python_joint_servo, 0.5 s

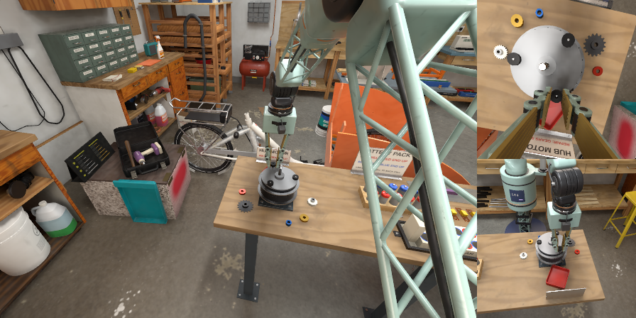R joints -25 43 88 0 49 -167, 811 367 154, 0 0 -100, -22 98 0, 23. Torso joints 148. Base. Camera 61 241 732, 74 29 -60, 36 -93 0
arm.servo_j([-0.438, 0.747, 1.530, 0.002, 0.859, -2.922])
arm.gripper.move(0.023)
torso.move(0.148)
base.move(0.000, 0.000, 0.000)

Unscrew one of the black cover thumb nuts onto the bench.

arm.servo_j([-0.439, 0.732, 1.512, 0.002, 0.895, -2.841])
arm.gripper.move(0.000)
